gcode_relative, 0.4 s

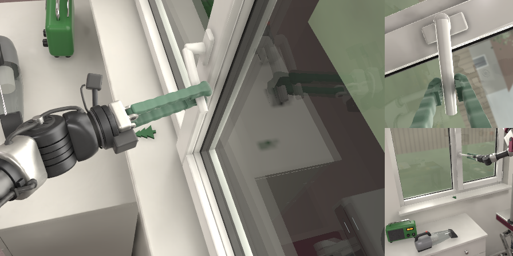R 522 272 616, 98 21 1, 2 -15 99, 14. Camera 297 -119 1174, 29 49 -83, 95 -28 16

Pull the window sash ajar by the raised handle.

G91 G1 X-0.3 Y-1.0 Z17.4 A-8.4 B0.0 C-0.1 S0.5
